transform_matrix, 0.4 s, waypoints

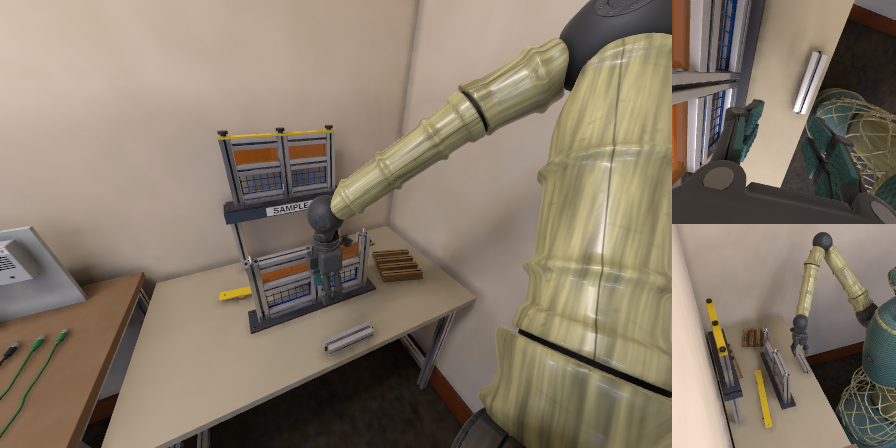R 528 -258 212, 0 1 -100, -99 12 0, 61. Base. Head -31 30. Camera 128 -47 679, 74 -44 -50, -51 -86 0
matrix: -0.119 -0.993 0.002 0.528 -0.993 0.119 0.008 -0.258 -0.008 -0.001 -1.000 0.212; gripper: 0.061
base: 0.000 0.000 0.000
head: -0.540 0.523

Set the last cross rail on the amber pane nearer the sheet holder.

matrix: -0.120 -0.993 0.006 0.493 -0.993 0.120 0.000 -0.296 -0.001 -0.006 -1.000 0.132
